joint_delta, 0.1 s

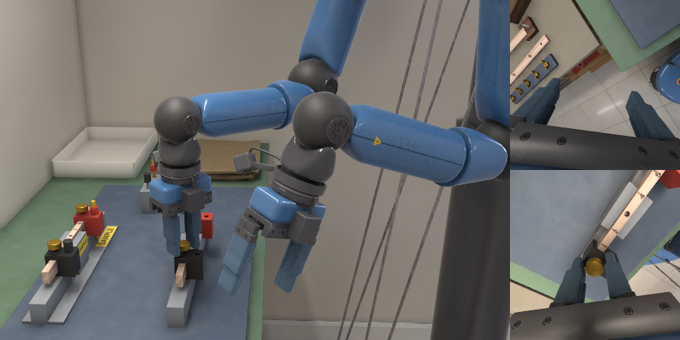R joints -30 18 77 0 -95 -89, 486 19 116, 0 0 -100, -87 -49 0, 30. L joints 10 -15 125 0 -88 107, 411 275 189, 37 7 -93, -82 -45 -36, 94. Torso joints 817. Base. Camera 562 908 597, -21 -91 -36, -98 22 0

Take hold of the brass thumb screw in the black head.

R500499502500499277470 B500500500
